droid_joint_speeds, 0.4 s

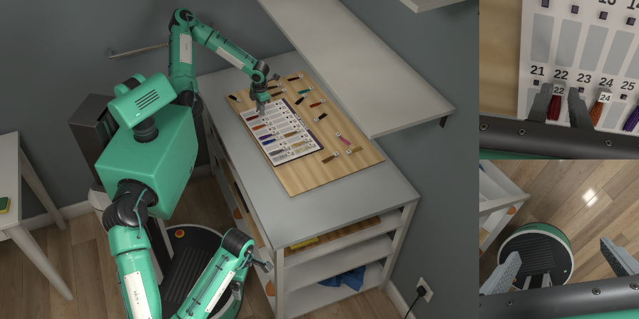R joints 47 51 -42 132 77 -116 67, 425 -254 104, 1 -1 -100, -1 -100 1, 110. L joints 46 119 -75 123 95 -59 44, 261 599 55, -1 -1 -100, 64 -77 0, 25. Torso joints 548. Base. Camera 689 -875 1389, -24 64 -73, 96 28 -7

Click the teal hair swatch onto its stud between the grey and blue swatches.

[0.00, 0.00, 0.00, 0.00, 0.00, 0.00, 0.00, 0.00, -0.02, -0.31, 0.23, -0.62, 0.14, -0.25, -0.38, 0.71, 0.000, 0.000, 0.000, 0.000]
